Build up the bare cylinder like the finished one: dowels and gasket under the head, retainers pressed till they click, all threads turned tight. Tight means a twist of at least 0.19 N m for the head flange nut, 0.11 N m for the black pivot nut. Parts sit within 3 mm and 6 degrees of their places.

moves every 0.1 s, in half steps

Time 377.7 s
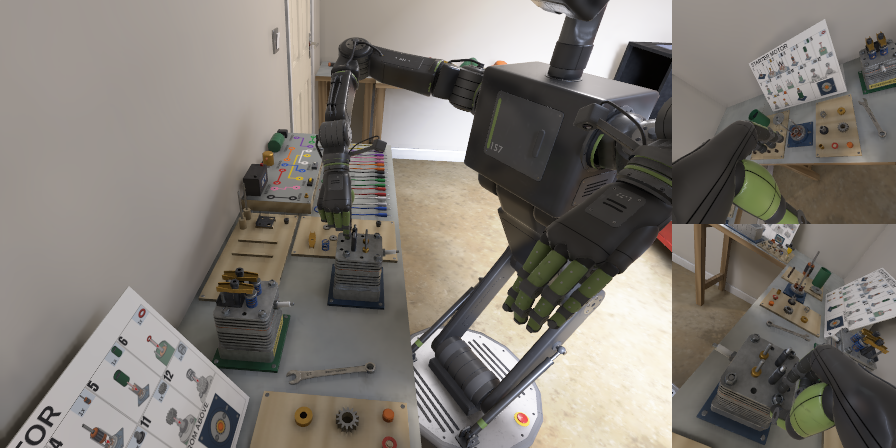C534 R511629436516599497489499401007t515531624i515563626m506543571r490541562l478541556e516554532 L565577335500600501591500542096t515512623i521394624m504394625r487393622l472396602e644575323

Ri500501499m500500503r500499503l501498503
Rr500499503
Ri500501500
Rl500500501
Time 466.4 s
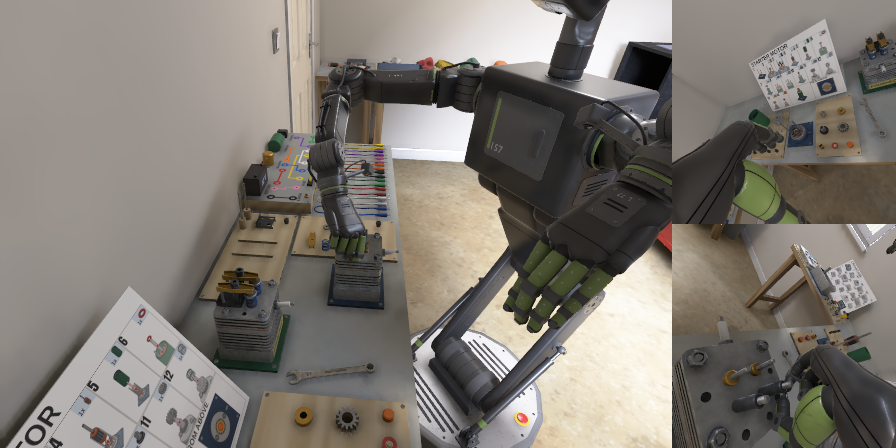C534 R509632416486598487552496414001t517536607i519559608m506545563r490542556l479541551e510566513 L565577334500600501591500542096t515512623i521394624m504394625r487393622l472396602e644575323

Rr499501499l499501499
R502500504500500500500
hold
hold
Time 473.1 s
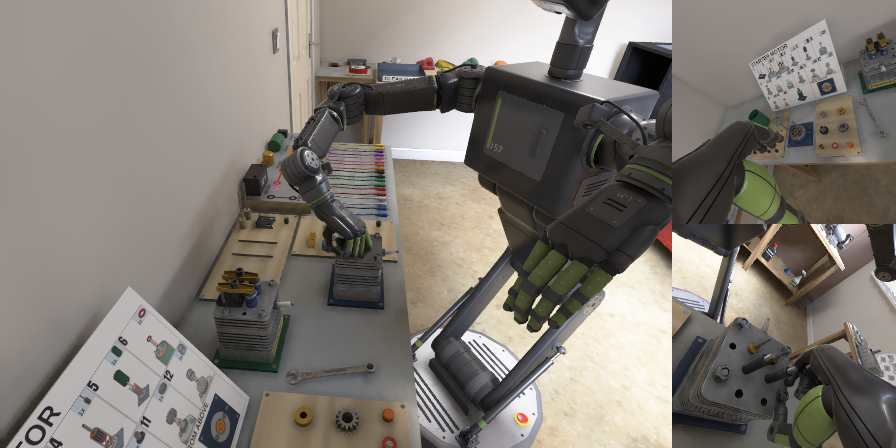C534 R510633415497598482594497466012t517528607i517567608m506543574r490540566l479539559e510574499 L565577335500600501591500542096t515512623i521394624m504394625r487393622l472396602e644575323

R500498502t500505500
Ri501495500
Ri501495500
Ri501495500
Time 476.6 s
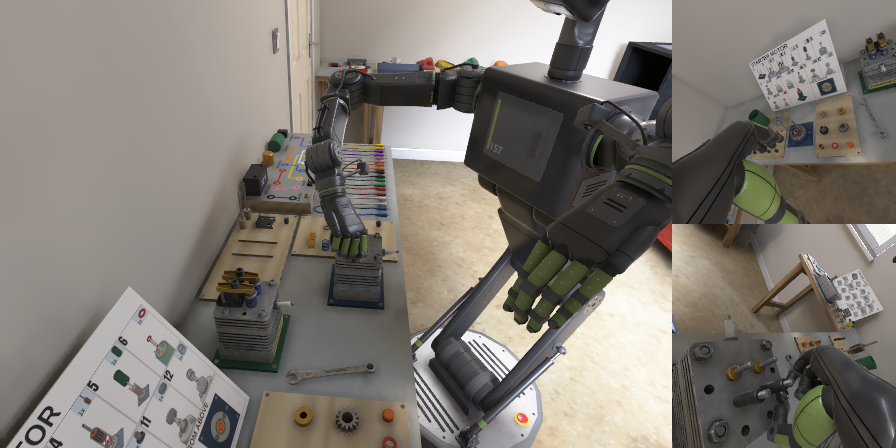C534 R509633416487598487558497419012t517528606i518566607m507543574r490540565l479539559e510569513 L565577334500600501591500542096t515512623i521394624m504394625r487393622l472396602e644575323

Rr500500502
hold
hold
R500498502500484500500
R500498502500472500500e497508480
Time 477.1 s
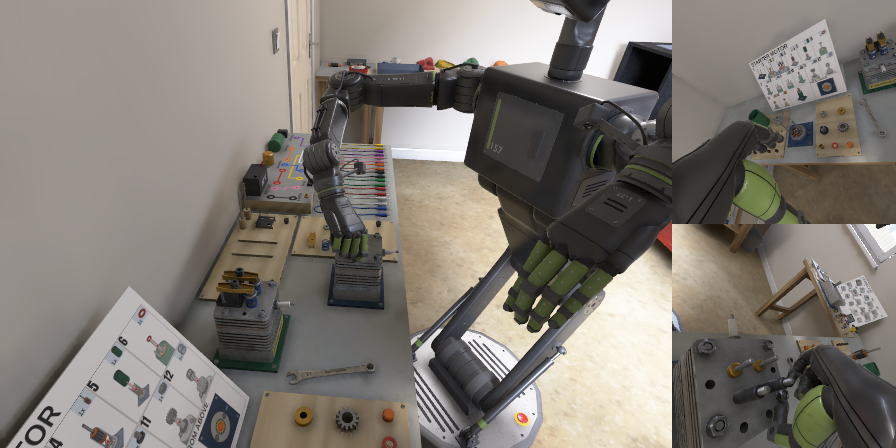C534 R509633416488598486565497424012t517528606i517566608m507544574r490540566l479539559e510569512 L565577334500600501591500542096t515512623i521394624m504394625r487393622l472396602e644575323

R500498502500480500500
hold
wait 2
Rt500505500i500495500
hold
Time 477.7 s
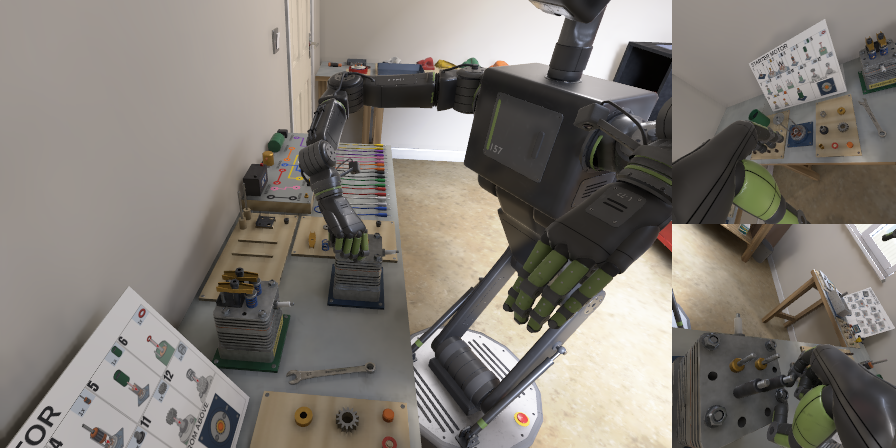C534 R509633416489598485569497428011t517528606i517565608m507544574r490540566l479539559e510570510 L565577334500600501591500542096t515512623i521394624m504394625r487393622l472396602e644576323

Ri501495500
Rt500502500i501495500
Ri501495500
Rt500498500i500499500
Rt501504497i501494496m500500499r500500499l500500499
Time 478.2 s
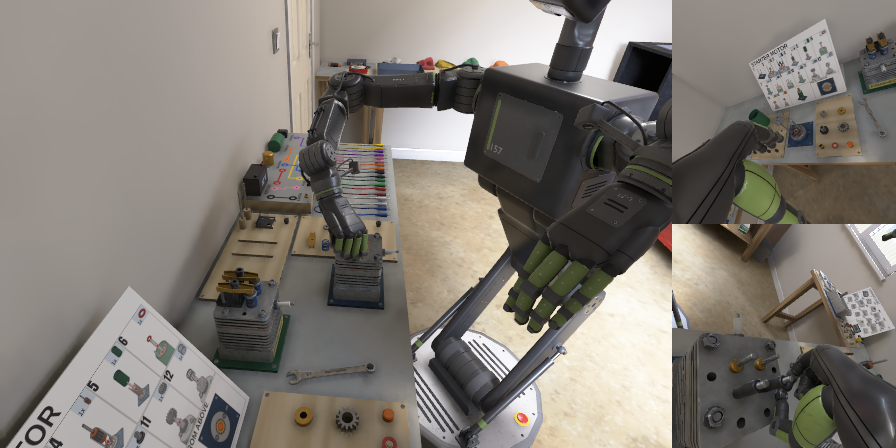C534 R509633415489598485569497428005t517532606i518559608m507544574r490540566l479539559e510570510 L565577334500600501591500542096t515512623i521394624m504394625r487393622l472396602e644576323

Rt502514492i503486490m500500497r500500497l500500498
Rt503523486i505479484l501500497
Rt503523485i506477482m500500497r500500497
Rt503525484i506475481m500500497r500500497l501501497
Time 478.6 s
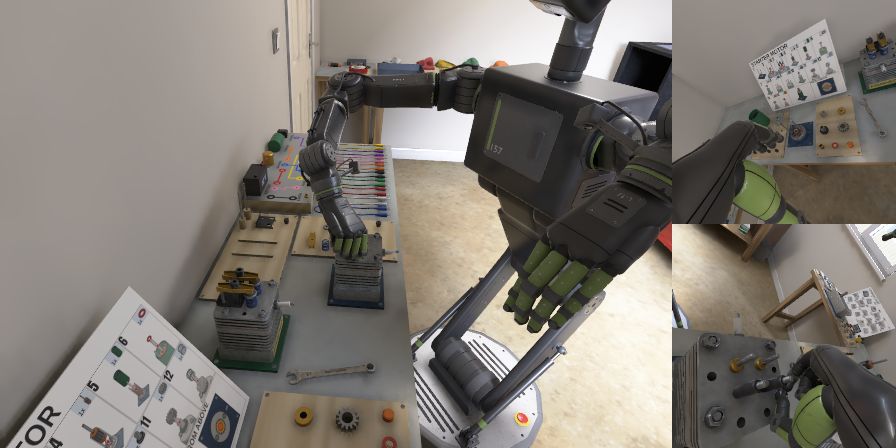C534 R509633416489598485569497428001t518535605i518559607m507544571r490540563l479539557e510570510 L565577334500600501591500542096t515512623i521394624m504394625r487393622l472396602e644576323

Rm500500497r500500497
R502500504498508500500i506474480m500500497r500500497l500500498
R502500504498524500500m500500497r500500497l500500498
R502500504500536500500
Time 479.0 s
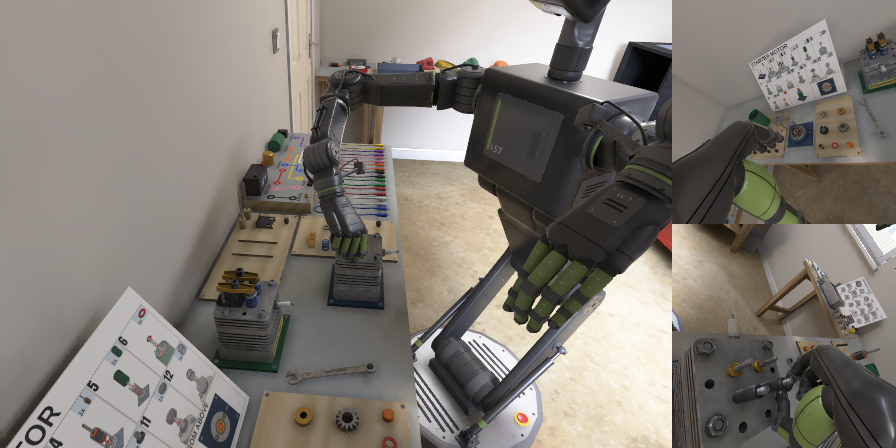C534 R509632416487598486560497420001t517536606i519559608m507544567r490540559l479540554e510569512 L565577334500600501591500542096t515512623i521394624m504394625r487393622l472396602e643576323

R500500504500540500500m500500497r500501498l500501498
R500500504500540498500
R500500504500540498500
R500500504500540500500t505524482m500501498r499501499l500501499e500464500
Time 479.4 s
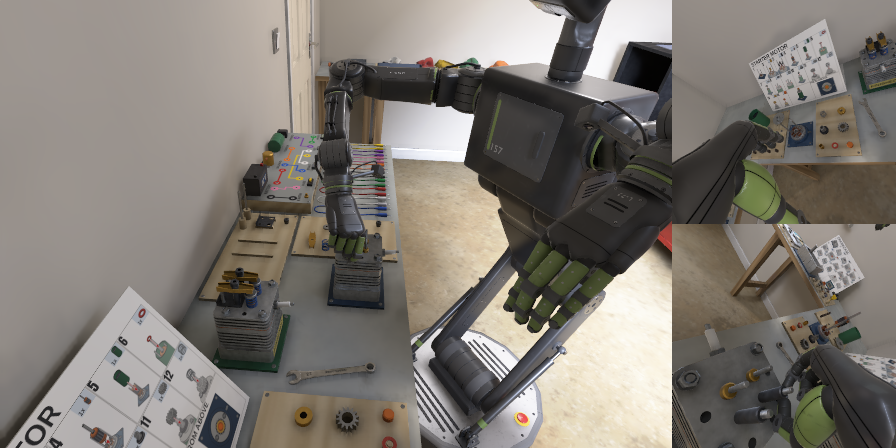C534 R509632416484598491534497406001t516536606i519559608m507544564r490541558l479541552e510563515 L565577334500600501591500542096t515512623i521394624m504394625r487393622l472396602e644576323

R500502504500540500500
R500502504498532500500
Rr500501499
hold
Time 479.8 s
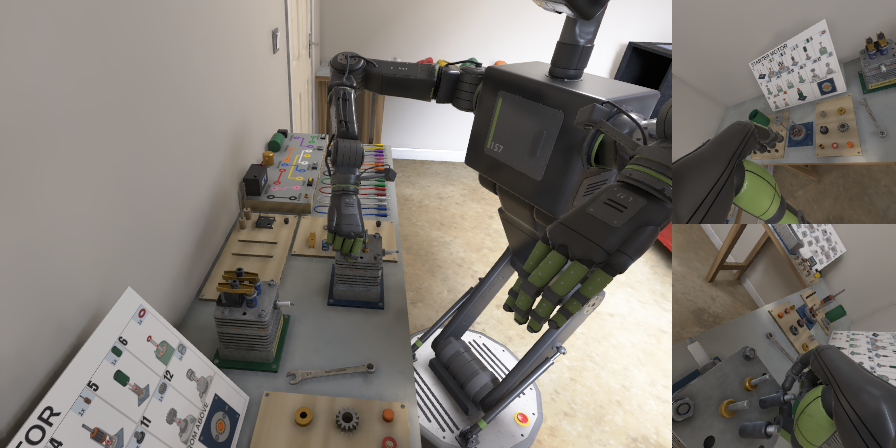C534 R509632416483598493518496402002t514536606i519560608m507545563r490542556l478541551e510559515 L565577334500600501591500542096t515512623i521394624m504394625r487393622l472396602e644575323

hold
Rt504514492i502485491
Rt499500500i500499500
R500502504t499498500i499502500
Rt498495500i497505500
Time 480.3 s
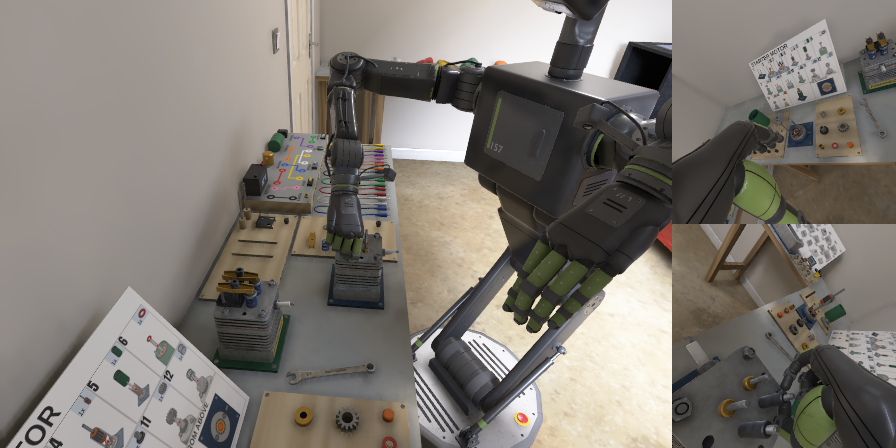C534 R509632416483598493517496402002t514535606i520560608m507545563r490542556l478541551e510559515 L565577334500600501591500542096t515512623i521394624m504394625r487393622l472396602e644575323

Rt500492502i498508500m500499503r500499502l500499502
Rt502493501i498507499m500499506r500497503l500499504
Rt503497500i499503499r500499506l500499503
Rm500500506l501499505
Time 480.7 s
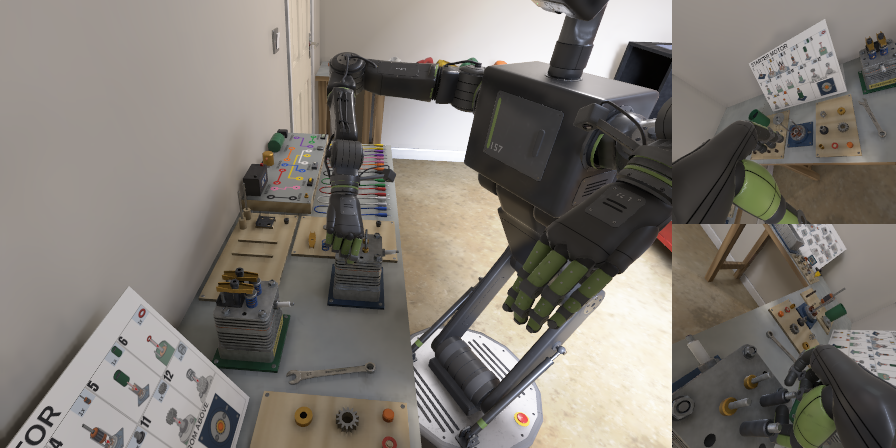C534 R509633416483598493517496402013t516528607i517568608m507544568r490540560l478540554e510559515 L565577334500600501591500542096t515512623i521394624m504394625r487393622l472396602e644575323

Ri500499500m499500506r500499503
Ri500499500r500500502l501499504
Rr500500502l500500502
Rm500500501r500500502
Rr500500502l500500501
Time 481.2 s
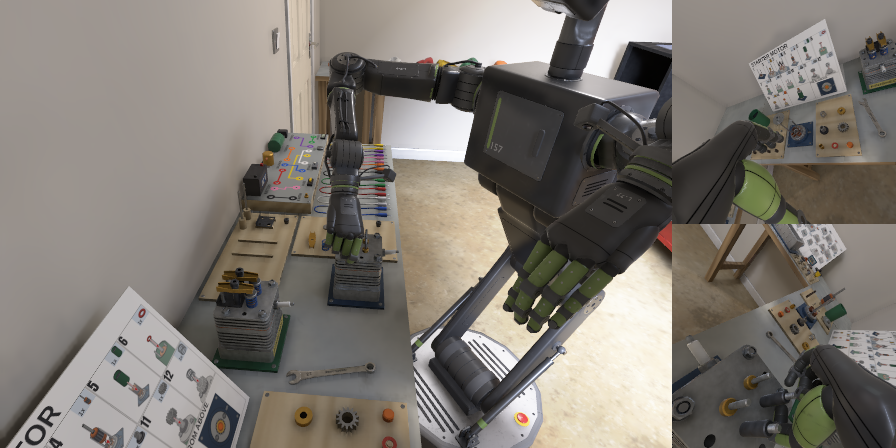C534 R509633416483598493517496402012t517528606i517567608m506543574r490540565l478539559e510559515 L565577334500600501591500542096t515512623i521394624m504394625r487393622l472396602e644575323

hold
hold
R502498502500480500500
R502498502502460500500e498524498
R502496500500454500500 Le496502500
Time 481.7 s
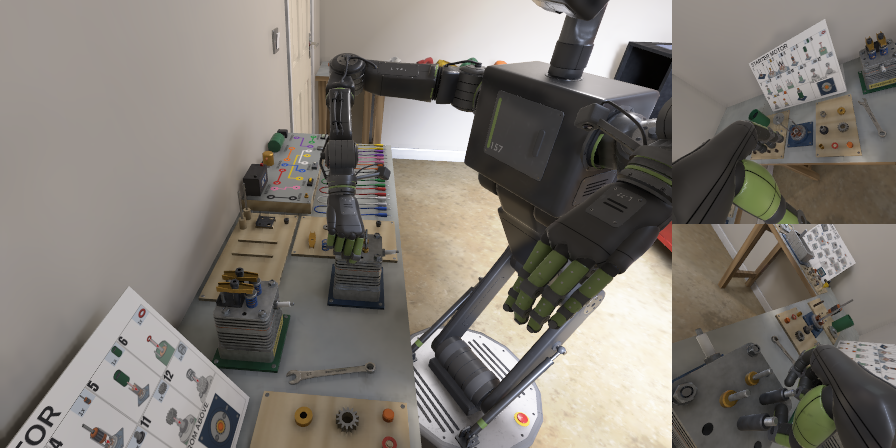C534 R509633416484598491531497405012t517528606i517567608m506543574r490540566l478539560e510561514 L565577334500600501591500542096t515512623i521394624m504394625r487393622l472396602e645575323

R502498502498456500500
R502498502498468500500
R502496502500484500500
hold
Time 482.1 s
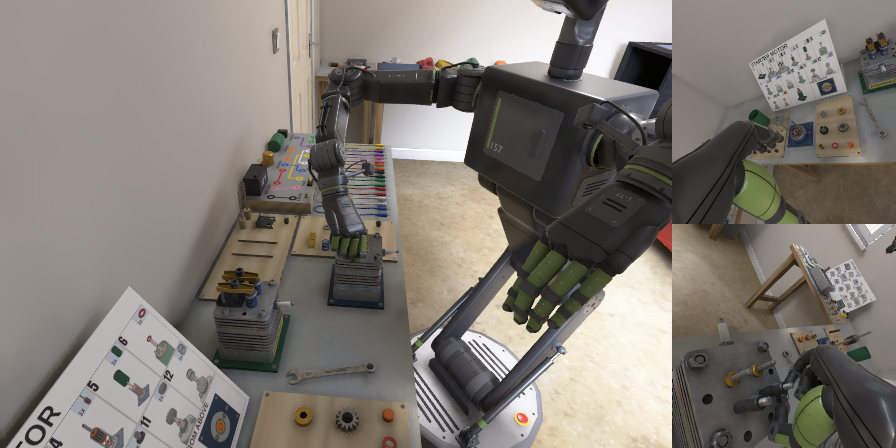C534 R509632416487598487552496415012t517528606i517567608m506543574r490540566l478539560e510567514 L565577334500600501591500542096t515512623i521394624m504394625r487393622l472396602e644575323

hold
hold
R500500502t501504500i501495500
hold
Ri500495500
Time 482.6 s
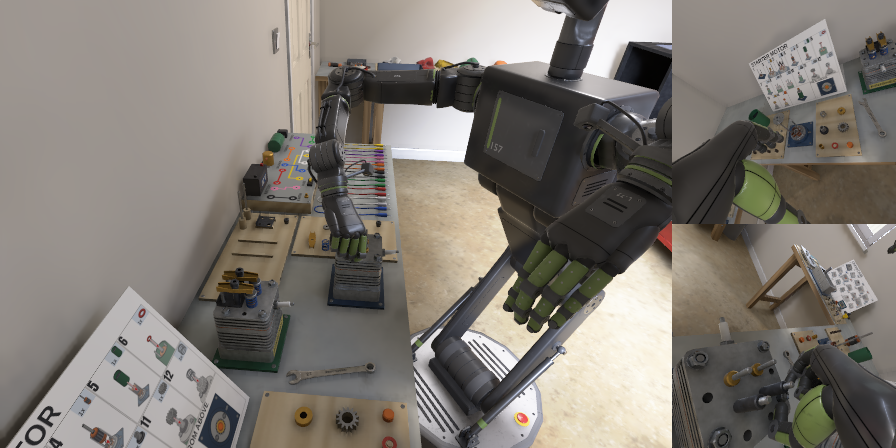C534 R509633416487598488553496415008t517531606i518563608m506543574r490540566l478539560e510567513 L565577334500600501591500542096t515512623i521394624m504394625r487393622l472396602e644575323

Rt500502500i500495500
Ri500495500
Rt500498500i501495500
Rt500498500i500499500
Rt501509495i502491494m500500499r500501499l500500499
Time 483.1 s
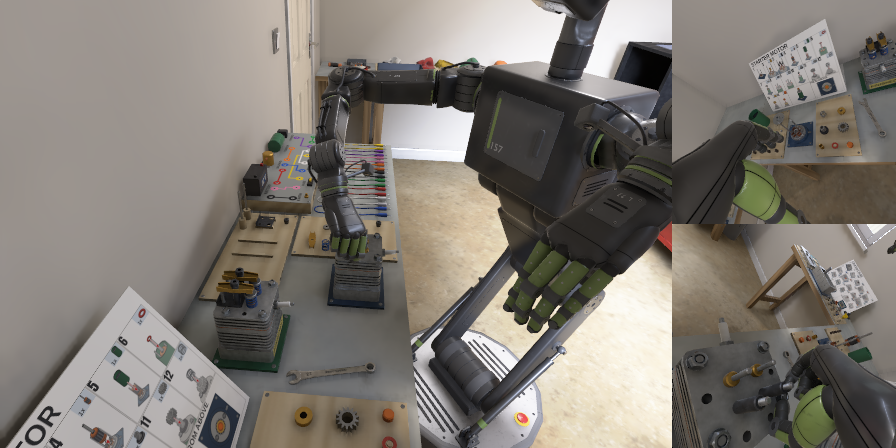C534 R509633416487598488553496415005t518531606i518559608m506543574r490540566l478539560e510567513 L565577334500600501591500542096t515512623i521394624m504394625r487393622l472396602e644575323

R500498504t502520489i504482487m500500497r500500497l501500497
Rt504526483i506477481r500500497
Rt503524484m500500497r500500497
Rt503525483i506475480m500500497r500500497l501500498
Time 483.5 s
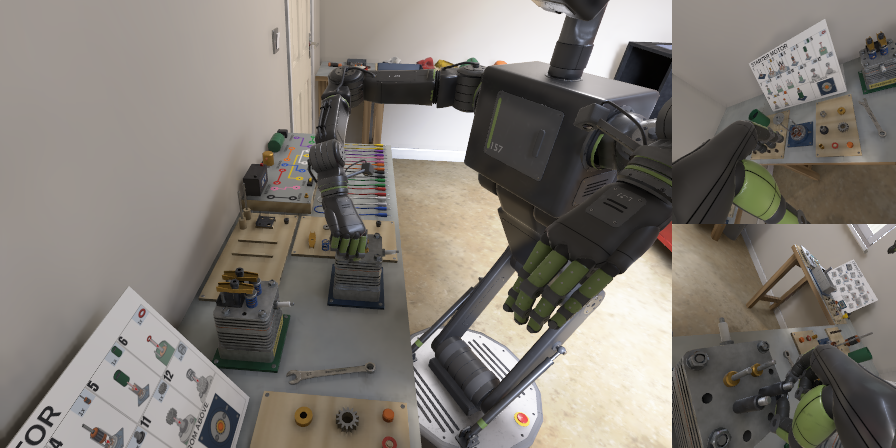C534 R509633416487598488553497415001t518535606i518559608m506543571r490540563l479539557e510567513 L565577334500600501591500542096t515512623i521394624m504394625r487393622l472396602e644575323

Ri506474480m500500497l501500498
Rm500500497r500500497l500500498
R500500502500508500500i506474479m500500497l500500498
R500500502500520500500m500500497r500501497l500500498
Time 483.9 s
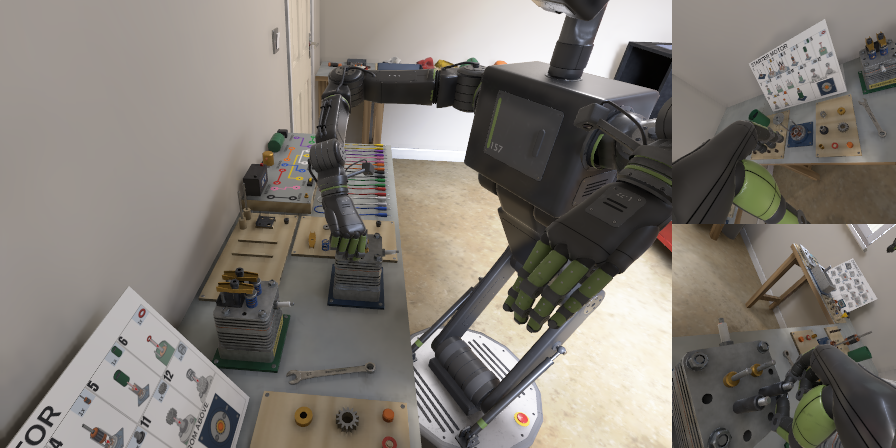C534 R509632416486598488551497414001t518535606i519559608m506543567r490540559l479539554e510566514 L565577334500600501591500542096t515512623i521394624m504394625r487393622l472396602e644575323

R500500504498530500500
R500500504498534500500m500501497l500501498
R500500504500532500500
R498500504500532500500r499501499
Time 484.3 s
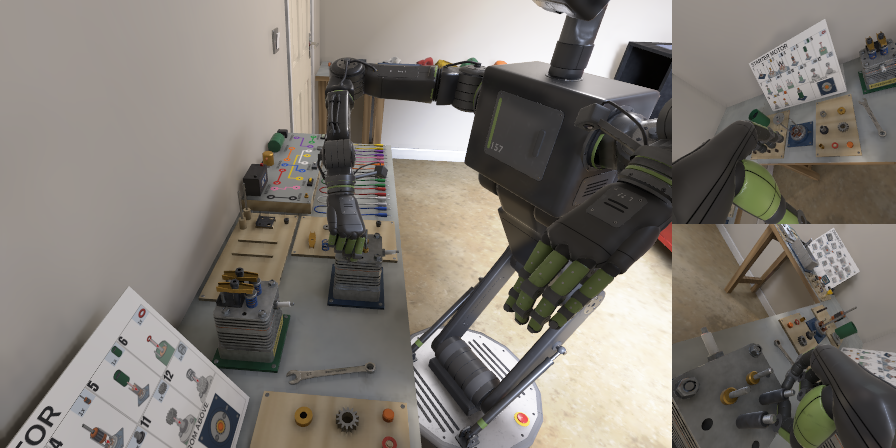C534 R510632416484598491530496405001t515535606i519559609m506544563r490541557l479540552e510562515 L565577334500600501591500542096t515512623i521394624m504394625r487393622l472396602e644575323

R498500504500534500500e500478494
R498500504500534500500t507525481m500501499l500501499
R498500504500526500500r500501499
R498500504500514500500
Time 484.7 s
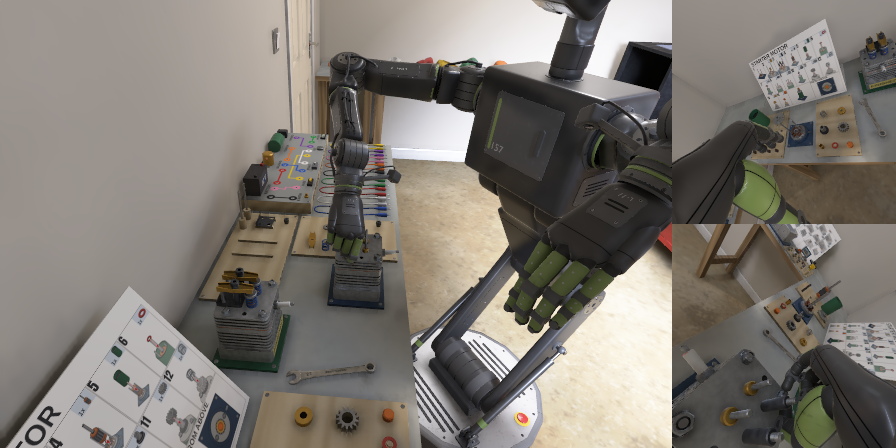C534 R510632416483598495509496400002t514535606i519559608m506545562r490542557l478541551e510559514 L565577334500600501591500542096t515512623i521394624m504394625r487393622l472396602e644575323

hold
hold
Rt507520486i504479485r500501500
Rt502507496i501492496
Rt500499500i500501500r500499500
